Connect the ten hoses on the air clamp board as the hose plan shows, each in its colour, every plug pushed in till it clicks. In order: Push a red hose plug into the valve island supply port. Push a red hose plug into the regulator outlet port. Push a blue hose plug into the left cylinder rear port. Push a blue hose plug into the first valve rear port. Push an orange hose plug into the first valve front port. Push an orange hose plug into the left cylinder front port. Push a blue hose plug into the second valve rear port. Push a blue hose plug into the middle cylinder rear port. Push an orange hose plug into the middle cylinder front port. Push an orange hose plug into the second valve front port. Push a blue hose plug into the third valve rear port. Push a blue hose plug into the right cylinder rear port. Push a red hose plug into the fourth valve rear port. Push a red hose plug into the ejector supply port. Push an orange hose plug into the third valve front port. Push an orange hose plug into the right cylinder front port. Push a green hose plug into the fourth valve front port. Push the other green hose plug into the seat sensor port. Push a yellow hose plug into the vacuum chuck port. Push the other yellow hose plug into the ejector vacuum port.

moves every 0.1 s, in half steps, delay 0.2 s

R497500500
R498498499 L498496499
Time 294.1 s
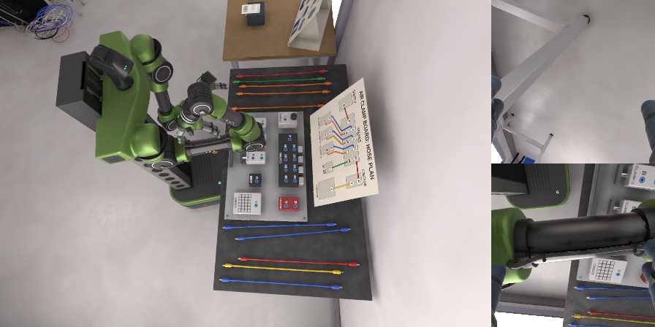C569 R431707356500600500598500518126t500425646i512574647m488574647e480731364 L408854517527588540406533490126t500575645i512426647m488426647e347812438

R498492499e500494500 L498492499e500492500
R498482499e500484500 L498482499e500484500
R497472500e500474500 L498472499e500472500
R497462500e500464500 L499462502e500462500
R497452500e500454500 L499452502e502452501
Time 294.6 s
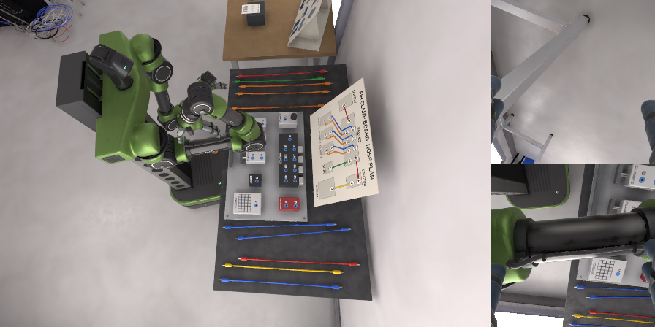C569 R431706356500600500598500518126t500425646i512574647m488574647e480729364 L408853517527588540406533490126t500575645i512426647m488426647e347810438

R498442499e500444500 L499442502e502446501
R498434499e500436500 L498434499e502444501
R498432499e500432500 L498430499e502444501
R496436499e500436500 L498436499e502444501
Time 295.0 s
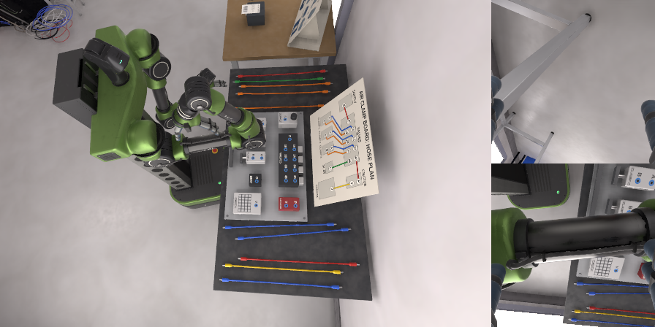C569 R431697356500600500598500518126t500425646i512574647m488574647e480720364 L408844517527588540406533490126t500575645i512426647m488426647e348802438

R496438499e500438500 L500438500e502444501
R497440500e500442500 L500442500e502444501
R497444500e500444500 L500444500e500444500
R498444499e500446500 L498444499e500444500
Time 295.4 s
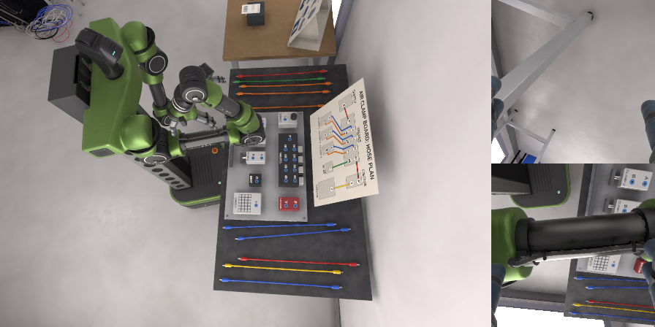C569 R431686356500600500598500518126t500425646i512574647m488574647e480710364 L408833517527588540406533490126t500575645i512426647m488426647e348793439

R498446499e500448500 L498446499e500444500
R498442499e500444500 L498442499e500444500
R497444500e500446500 L497442500e500444500
R497444500e500446500 L497444500e500444500
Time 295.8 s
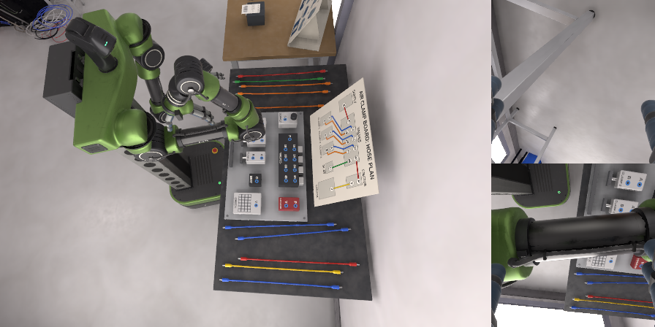C569 R431678356500600500598500518126t500425646i512574647m488574647e480701364 L408825517527588540406533490126t500575645i512426647m488426647e348784438

R497442500e500444500 L499442502e502444501
R497442500e500444500 L500444500e502444501
R497444498e500444500 L500444500e502444501
R497442498e500444500 L498442499e500444500
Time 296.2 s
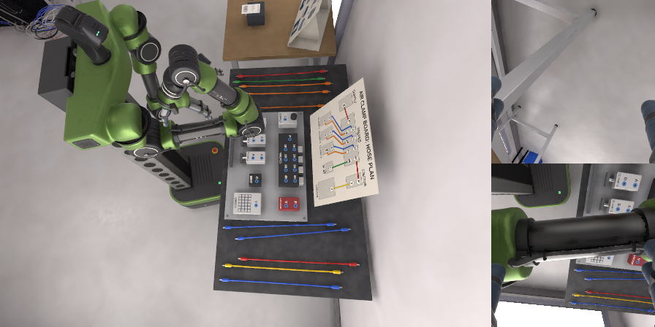C569 R431669356500600500598500518126t500425646i512574647m488574647e480692365 L408816517527588540406533490126t500575645i512426647m488426647e348776439

R497444498e500446500 L498442499e500444500
R497444500e500446500 L498444499e500444500
R497444500e500446500 L498444499e500444500
R497444500e500446500 L497444500e500444500
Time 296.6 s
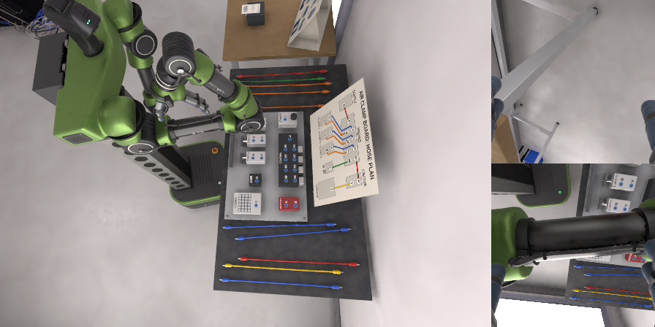C569 R431660356500600500598500518126t500425646i512574647m488574647e480683364 L408807517527588540406533490126t500575645i512426647m488426647e348767439

R497442500e500444500 L497442500e502444501
R498442499e500444500 L497442500e502444501
R498442499e500444500 L498442499e502444501
R498444499e500446500 L500444500e502444501
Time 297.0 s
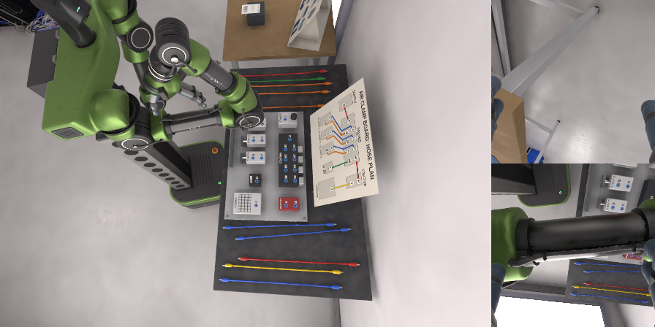C569 R431651356500600500598500518126t500425646i512574647m488574647e480674365 L408798517527588540406533490126t500575645i512426647m488426647e348758438

R496444499e500446500 L500444500e502444501
R496444499e500446500 L500444500e502444501
R496444499e500446500 L498444499e500444500
R497444500e500446500 L497444500e500444500
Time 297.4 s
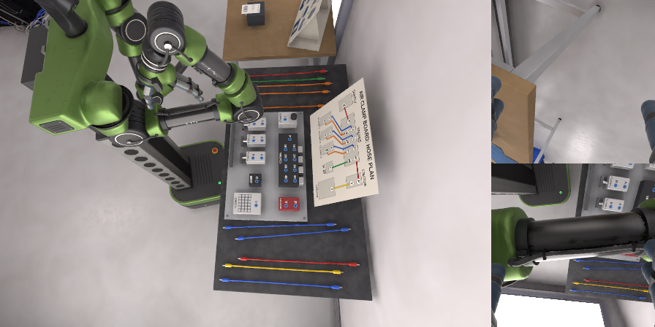C569 R431643356500600500598500518126t500425646i512574647m488574647e480666365 L408790517527588540406533490126t500575645i512426647m488426647e348749439

R498442499e500446500 L497442500e500444500
R498444499e500446500 L497444500e500444500
R498448499e500452500 L498448499e500444500
R496458499e498460499 L498458499e498444499
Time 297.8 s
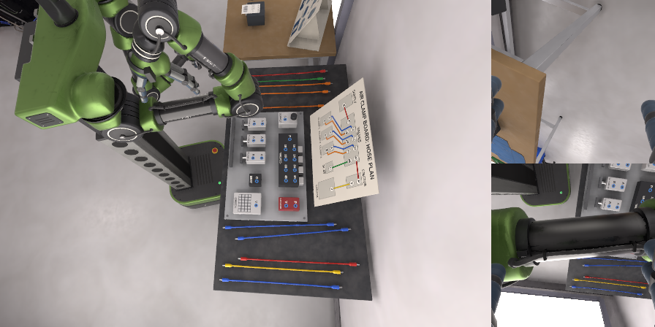C569 R431634356500600500598500518126t500425646i512574647m488574647e480657364 L408781517527588540406533490126t500575645i512426647m488426647e348740438

R496468499 L498468499e498456499
R496480499 L498478499e500472500
hold
hold
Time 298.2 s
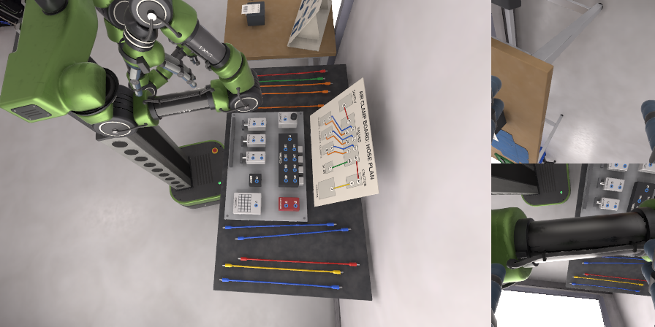C569 R431627356500600500598500518126t500425646i512574647m488574647e480651364 L408774517527588540406533490126t500575645i512426647m488426647e347732438

hold
hold
hold
hold
hold
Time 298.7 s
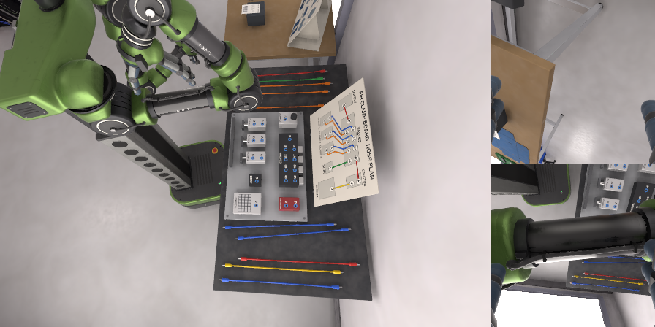C569 R431627356500600500598500518126t500425646i512574647m488574647e480651364 L408774517527588540406533490126t500575645i512426647m488426647e347732438

hold
hold
hold
hold
R497498500
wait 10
R502504497494494508500t500506500i500494500m500494500 L506496499501504498500t500493500i500507500m500507500
R506508495488488516500t500512500i500488500m500488500 L513494500501510498500t500488500i500512500m500512500
R513516493480480530500t500511500i500489500m500489500 L526492499502516497500t500489500i500511500m500511500
R520524493472474537500t500511499i500490499m500490499 L534490501502522497500t500489500i500511500m500511500
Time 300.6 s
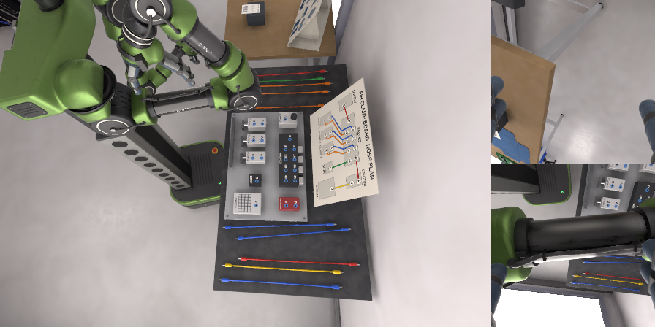C569 R431628356495600496598506521113t500434646i512564647m488564647e479653366 L410773517528587539406534492113t500566646i512436647m488436647e347732438

R526530492466470544500t500511499i500490499m500490499 L543490500504524495500t500489500i500511500m500511500
R529534492462466546500t500511500i500489500m500489500 L546488500504528495500t500489500i500511500m500511500
R532536491458464548500t500512500i500488500m500488500 L550488498504528495500t500489500i500511500m500511500
R534538491456462547500t500513496i500487496m500487496 L551488496504530495500t500489498i500511497m500511497
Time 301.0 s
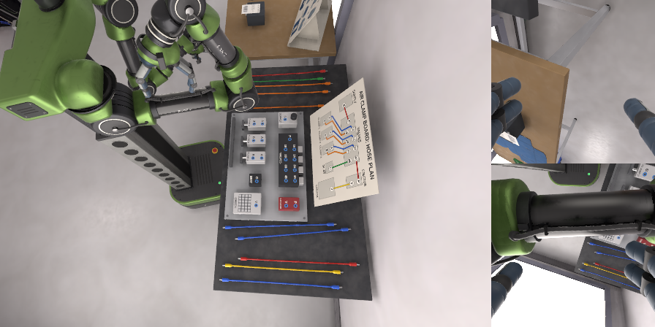C569 R435632354474594476588533533087t500447645i512552647m488552647e474669374 L417772517535586537407536505087t500553646i512449647m488449647e348732441

R538540494455460546500t500512492i500488492m500488492 L549488495504528495500t500489493i500511492m500511492
R541542496454460543500t500514485i500486485m500486485 L550488493504528495500t500488487i500513486m500513486
R541542499453458542500t500512488i500489488m500489488 L549488492502528497500t500488486i500512487m500512487
R543542500451458541500t500511492i500490492m500490492 L550488490502528497500t500489491i500511492m500511492
